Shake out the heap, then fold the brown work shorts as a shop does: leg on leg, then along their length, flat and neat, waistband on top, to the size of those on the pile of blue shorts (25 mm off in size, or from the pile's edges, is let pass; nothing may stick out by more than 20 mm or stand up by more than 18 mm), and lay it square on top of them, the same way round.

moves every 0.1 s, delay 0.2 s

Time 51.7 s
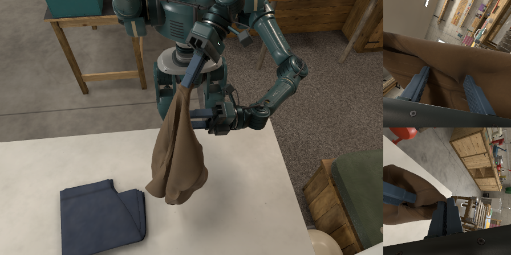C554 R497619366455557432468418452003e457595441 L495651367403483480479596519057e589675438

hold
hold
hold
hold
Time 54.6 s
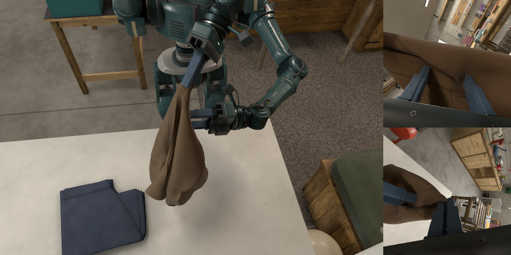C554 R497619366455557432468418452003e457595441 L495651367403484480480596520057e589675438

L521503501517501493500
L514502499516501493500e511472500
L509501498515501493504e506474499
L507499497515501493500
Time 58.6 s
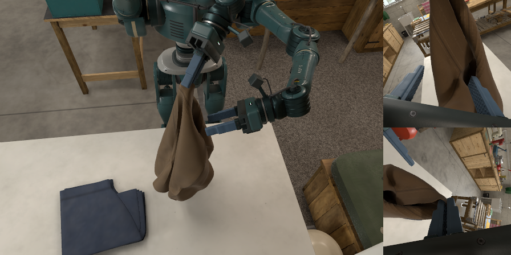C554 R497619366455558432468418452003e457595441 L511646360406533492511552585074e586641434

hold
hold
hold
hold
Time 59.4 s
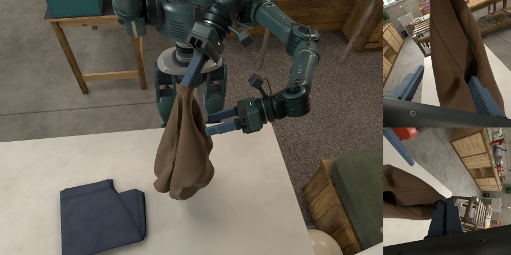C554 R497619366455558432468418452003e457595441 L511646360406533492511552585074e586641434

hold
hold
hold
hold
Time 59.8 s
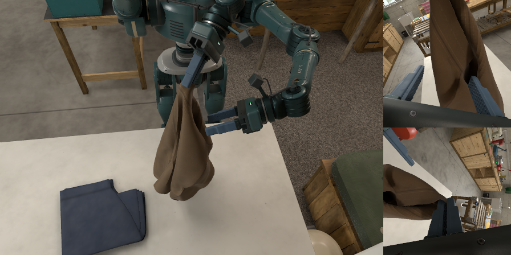C554 R497619366455558432468418452003e457595441 L511647360406533492511552585074e586641434

hold
hold
hold
hold
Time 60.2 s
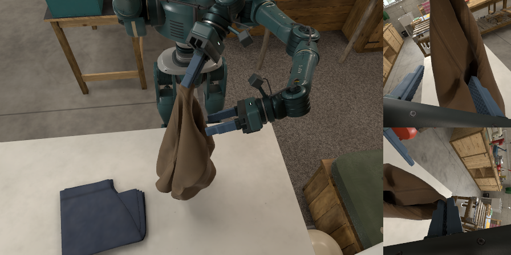C554 R497619366455558432468418452003e457595441 L511646360406533492511552585074e586641434

hold
hold
hold
hold
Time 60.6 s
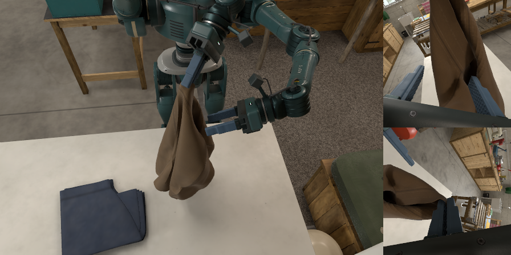C554 R497619366455558432468418452003e457595441 L511646360406533492511552585074e586641434

hold
hold
hold
hold
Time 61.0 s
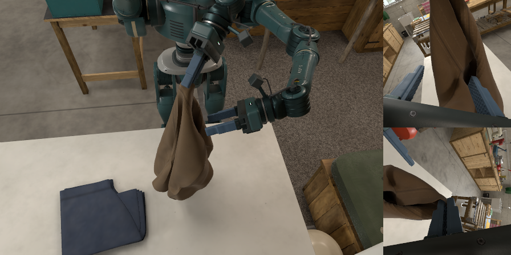C554 R497619366455558432468418452003e457595441 L511646360406533492511552585074e586641434

hold
hold
L494502500
L487505499
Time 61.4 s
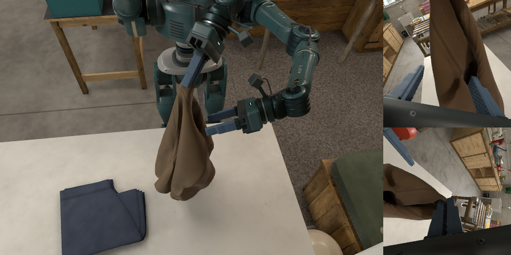C554 R497619366455558432468418452003e457595441 L511646360406533492511552585074e586641434

L484506498
L485506498
L485506498
L485506498
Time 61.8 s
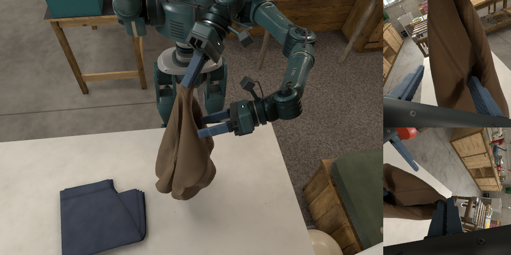C554 R497619366455558432468418452003e457595441 L505649359406533492511552585074e583642433

L485505498
L486505498
L491503499
hold
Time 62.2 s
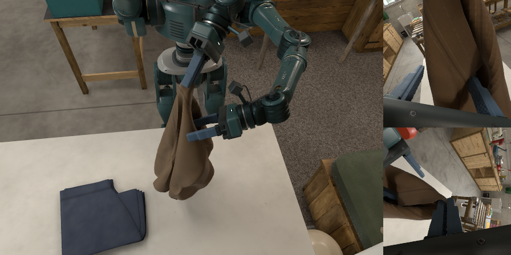C554 R497619366455558432468418452003e457595441 L499651358406533492511552585074e579643432

hold
hold
hold
hold
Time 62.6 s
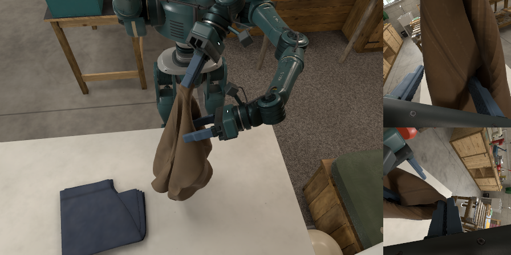C554 R497619366455557432468418452003e457595441 L497652358406533492511552585074e577644431

hold
hold
hold
hold
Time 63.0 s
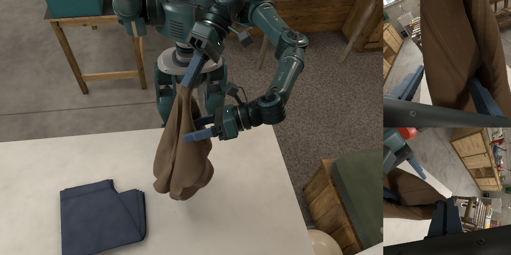C554 R497619366455558432468418452003e457595441 L497652358406533492511552585074e577644431

hold
hold
L498501502
L496502503500500500497
L496503503
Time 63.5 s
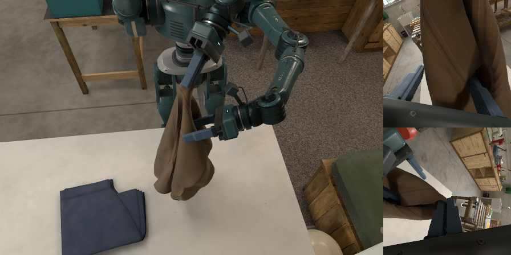C554 R497619366455558432468418452003e457595441 L497652358406533492511552585074e578644431

L496503503500500500488
L498503504
L499502505500500500490e506497502
L500502505
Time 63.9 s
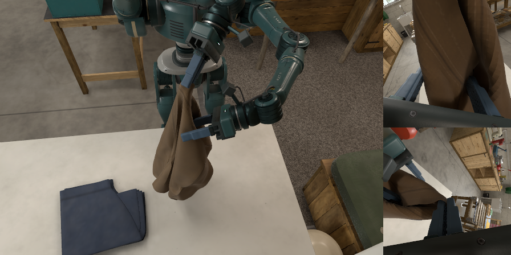C554 R497619366455558432468418452003e457595441 L496653359406533492511552585063e578644431

L500502505500500500490
L501503504500500500490
L500503504500500500490
L500503504500500500490
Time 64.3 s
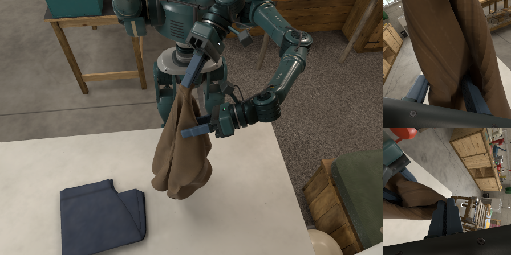C554 R497619366455558432468418452003e457595441 L495654362406533492511552585043e582644432

L500502504500500500490
L500502505500500500490
L500503505500500500490
L500503504500500500490
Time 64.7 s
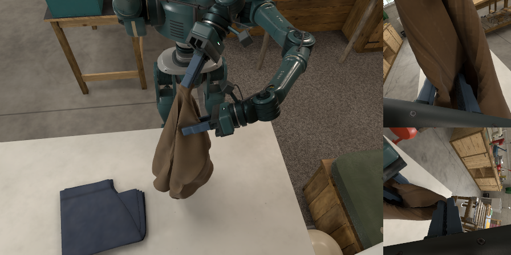C554 R497619366455558432468418452003e457595441 L495655363406533492511552585024e583644433

L501503504500500500493
L500503505500500500493
L500502504
L500502502
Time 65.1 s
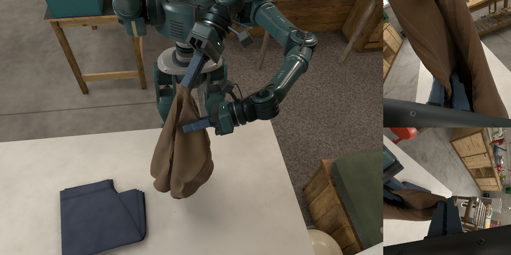C554 R497619366455558432468418452003e457595441 L496656365406533492511552585005e586645434

hold
hold
L500501501
hold
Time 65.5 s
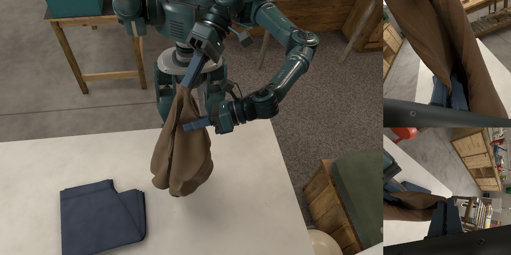C554 R497619366455558432468418452003e457595441 L496656366406532492510552585005e587645434

hold
L500501500
hold
hold
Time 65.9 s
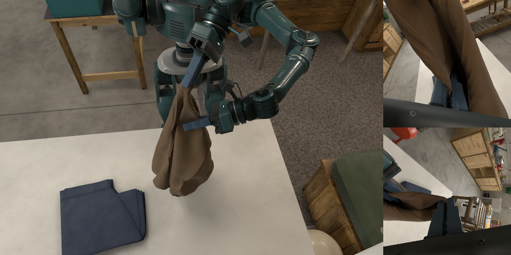C554 R497619366455558432468418452003e457595441 L496656366406532492510552585005e587645434

hold
hold
hold
hold
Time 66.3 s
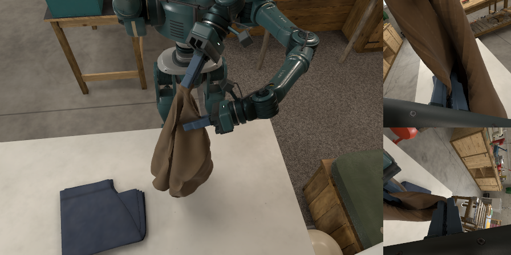C554 R497619366455558432468418452003e457595441 L496656366406532492510552585005e587645434

hold
hold
hold
hold
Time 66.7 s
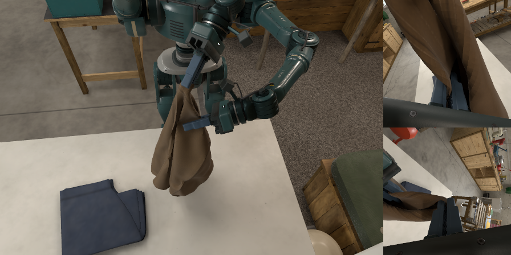C554 R497619366455558432468418452003e457595441 L496656366406532492510552585005e587645434

hold
hold
hold
hold
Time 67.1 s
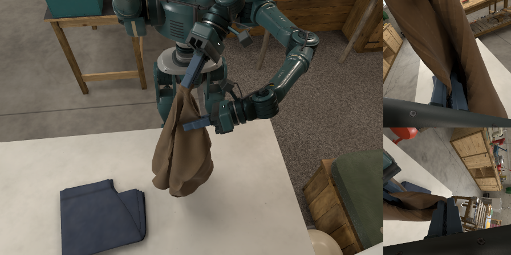C554 R497619366455558432468418452003e457595441 L496656366406532492510552585005e587645434

hold
hold
hold
hold
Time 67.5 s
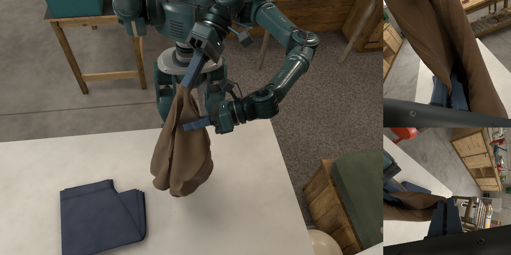C554 R497619366455558432468418452003e457595441 L496656366406532492510552585005e587645434

hold
hold
hold
hold
hold
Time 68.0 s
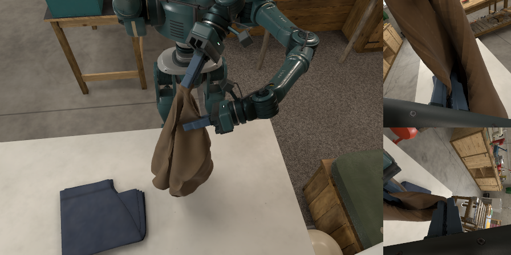C554 R497619366455558432468418452003e457595441 L496656366406532492510552585005e587645434

hold
R496499501503496499500 L502498501502499500500
R493499502507493498500 L505495501504498501500
R491499503508492497500 L506492501505497501500
R492500503509492497500 L506491502505496501500
R493501504509492497500 L507490503505496502500
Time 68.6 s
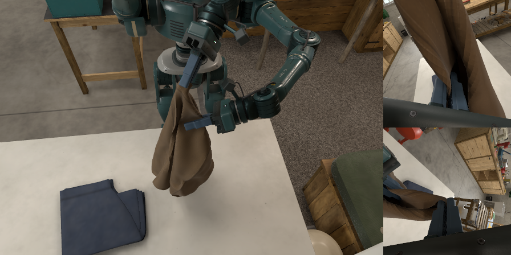C554 R495619366460562433469422446003e453595441 L497655366406532491509549587005e588645435

R494501504509492497500 L507489503505497502500
R494501504510492497500 L507488503504497502500
R494500504510492497500 L508488504504496502500
R496500504509492496500 L509488504505496502500
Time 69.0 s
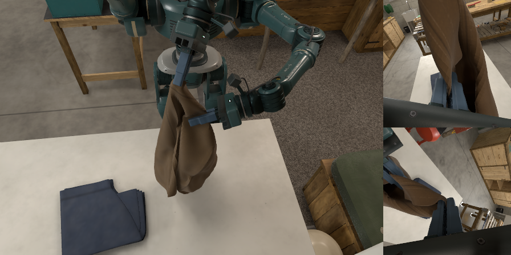C554 R492619367471572437473431433003e445595440 L500651367406531489503542591004e591642436

R497500505509492496500 L509487504505497502500
R497500505509492497500 L508486505505497502500
R497500505509492497500 L509486505505497501500
R499500505509492497500 L509486505505497501500
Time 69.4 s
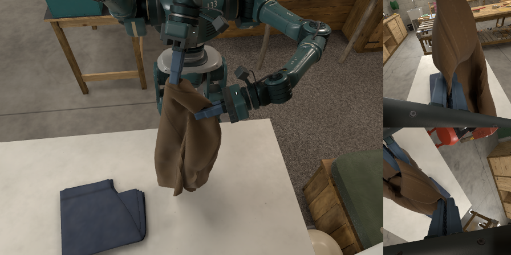C554 R490619369483582446479443421003e439596439 L503646369405529486497536593004e596640439

R500499506509493497500 L509485505505497502500
R500499506508494498500 L510485505505496502500
R501499506507494499500 L510484506505496502500e510488511
R501499506507494500500 L511483507506496502500
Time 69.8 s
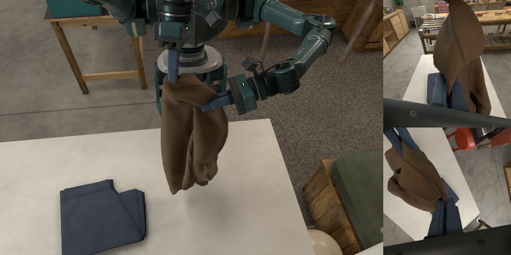C554 R489619372493590458487457411003e437598437 L508639371406529483491527596004e601635443

R500499506507494501500 L511482507506496502500
R500498506506494501500 L511481508506496503500
R501498506506495500500 L512481509506496503500
R501499507506495500500 L513479510505496502500
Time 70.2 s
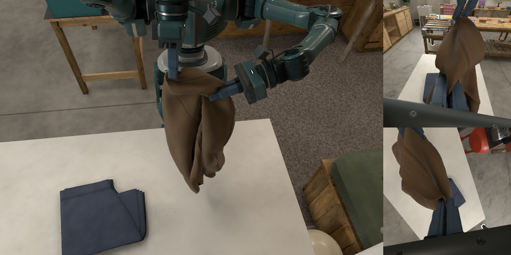C554 R489619374497594466494466406003e438599436 L512633374406528480485519597004e604631447

R501499507506494500500 L513479510505496502500
R502499507507494500500 L513478510506496502500
R502499507507495501500 L514477511506496502500
R503499507506495501500 L515476512505496502500
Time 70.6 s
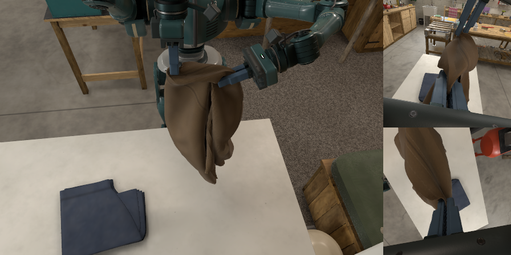C554 R490618377500597475502475403003e440600435 L517624378406527477479510597004e608627452

R503499507506495501500 L515477511505496502500
R501499505504497500500 L510485506
hold
R498501499500500501500 L501499500500500501500
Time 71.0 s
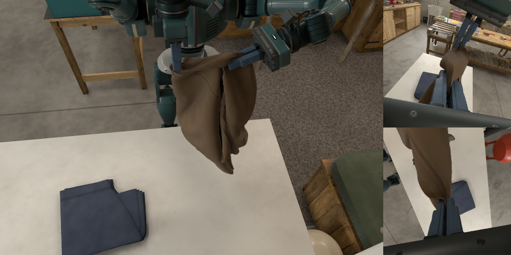C554 R491618380501599485510485402003e444601435 L523614383407527473473501596004e612623458

L501499500
hold
hold
hold
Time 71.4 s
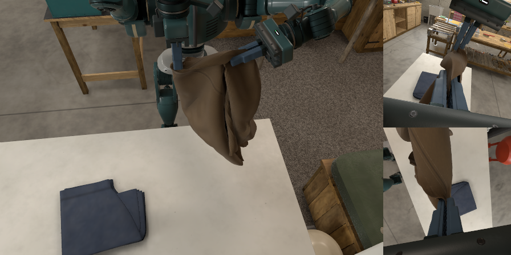C554 R492618380502599486512486402003e445601435 L523613384407527473472500596004e612622459

hold
hold
hold
hold
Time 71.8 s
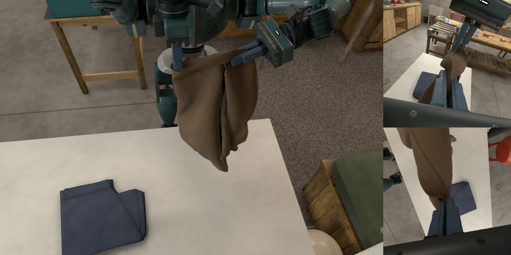C554 R492618380502599486512486402003e445601435 L523613384407527473472500596004e612622459

hold
hold
hold
hold
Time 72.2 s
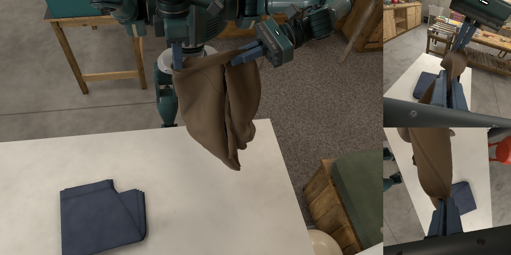C554 R492618380502599486512486402003e445601435 L523613384407527473472500596004e612622459

hold
hold
hold
hold
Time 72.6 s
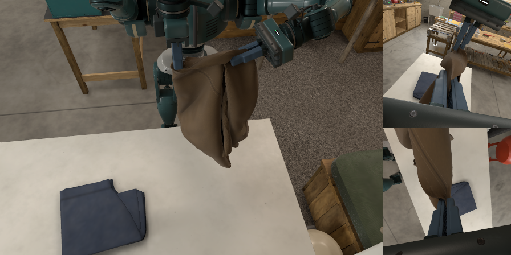C554 R492618380502599486512486402003e445601435 L523613384407527473472500596004e612622459

hold
hold
hold
hold
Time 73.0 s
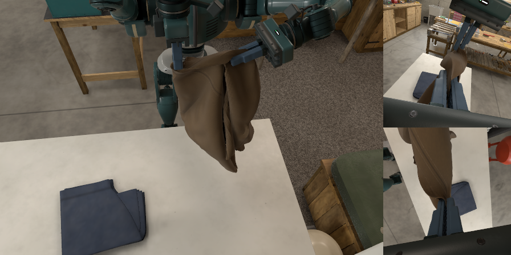C554 R492618380502599486512486402003e445601435 L523613384407527473472500596004e612622459

hold
hold
hold
hold
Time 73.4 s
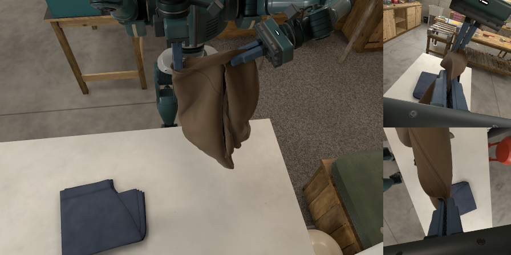C554 R492618380502599486512486402003e445601435 L523613384407527473472500596004e612622459

hold
hold
R499501500500501501540
R500502500500501500540
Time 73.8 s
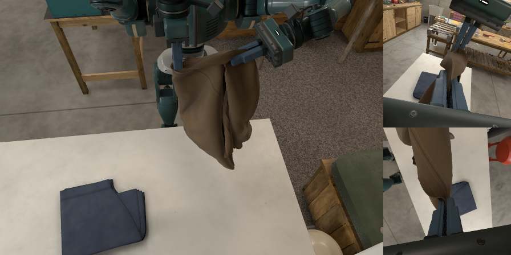C554 R492618380502599486512486402003e445601435 L523613384407527473472500596004e612622459

R501502499500500500539
hold
hold
L500499500
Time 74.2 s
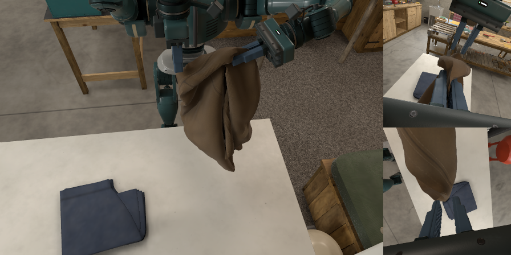C554 R492618380502599486511486402028e445601434 L524613384407526473472500596004e612622459

hold
hold
hold
hold
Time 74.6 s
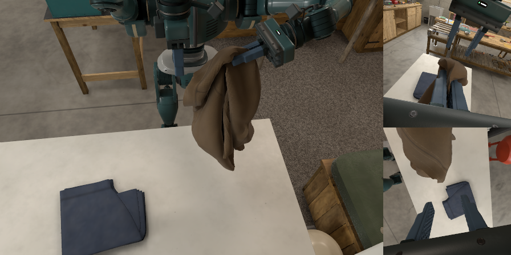C554 R492619380501599486511486402045e445601434 L524613384407526473472500596004e612622459

hold
hold
hold
hold
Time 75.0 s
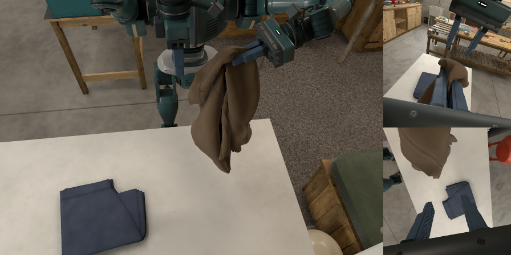C554 R492619380501599486511486402045e445601434 L524613384407526473472500596004e612622459

hold
hold
R485499502499500495508 L500495500
R471499504499500490515 L500491500
